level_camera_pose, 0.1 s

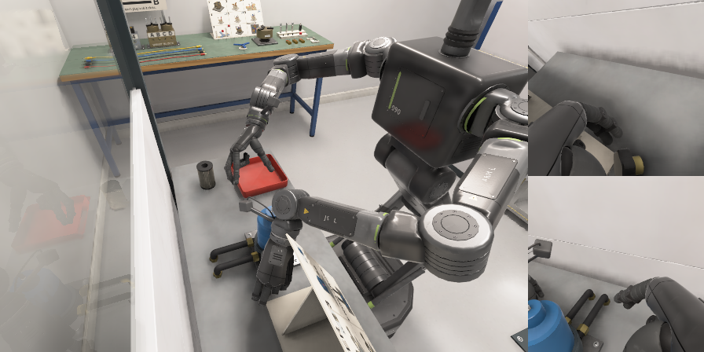R -31 529 605, 29 77 -57, -89 0 -46, 96, tips 15 -10 124, 23 103 125, 6 104 126, -10 40 66, -21 39 59. L -1 662 348, -14 99 7, 22 -4 97, 60, tips 15 -9 124, 24 -84 126, 6 -84 125, -10 -40 66, -22 -39 60. Base. Camera 709, 0 66 75, 100 0 0
R492632401529577443411500454096t500500500i500500500m500500500r500500500l500500500 L500666337486599507522496597060t500500500i500500500m500500500r500500500l500500500 B500500500

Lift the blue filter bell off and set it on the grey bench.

Ri500501500r500501499 L501669337486599507522496597042t500489500i500510500m500511500
